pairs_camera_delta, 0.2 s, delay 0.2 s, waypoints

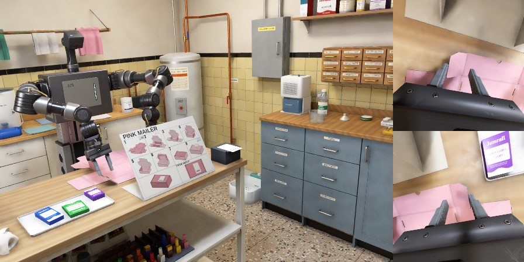R -429 187 1522, 33 94 13, -73 34 -60, 50. L -211 121 1712, 15 99 -2, -74 10 -67, 50. Base. Camera 643, -5 -96 -28

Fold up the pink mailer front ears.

R: position x=-10 y=+17 z=-4 rotation rx=+1.1 ry=+0.1 rz=-0.4 grip=+1 | L: position x=+9 y=+11 z=+14 rotation rx=-0.3 ry=-0.6 rz=+0.7 grip=-1 | base forward=+0 left=+0 turn_left=-0.1
